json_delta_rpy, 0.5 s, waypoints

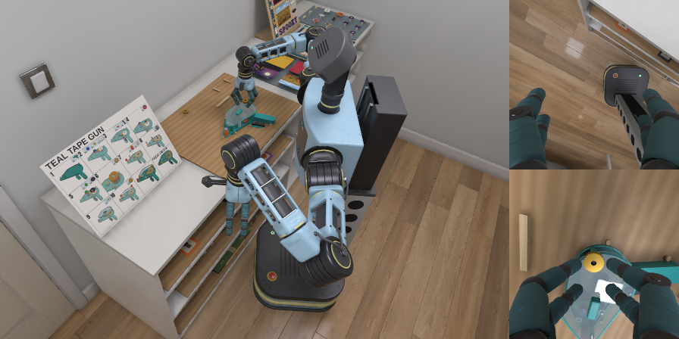R 327 -401 72, 0 0 -100, -96 27 0, 28, tips 18 -22 131, 19 22 131, -19 22 131, -19 -23 131. L 302 330 274, 0 0 -100, 0 -100 0, 112, tips 19 66 131, 19 -66 131, -19 -66 131, -19 66 131. Base. Camera 278 882 1064, -1 -66 -75, -100 -5 6

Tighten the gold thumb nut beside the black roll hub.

{"right": {"position": {"x": -20.1, "y": -9.0, "z": -0.2}, "rotation": {"roll": 0.4, "pitch": -0.1, "yaw": 71.5}, "thumb": {"thumb_x": 0.0, "thumb_y": 0.1, "thumb_z": 0.0}, "index": {"index_x": 0.0, "index_y": -0.7, "index_z": -0.1}, "middle": {"middle_x": 0.0, "middle_y": -0.3, "middle_z": -0.3}, "ring": {"ring_x": 0.0, "ring_y": 0.3, "ring_z": -0.3}}, "left": {"position": {"x": -0.1, "y": -0.1, "z": 0.0}}, "base": {"forward": 0.5, "left": 0.6, "turn_left": 0.0}}
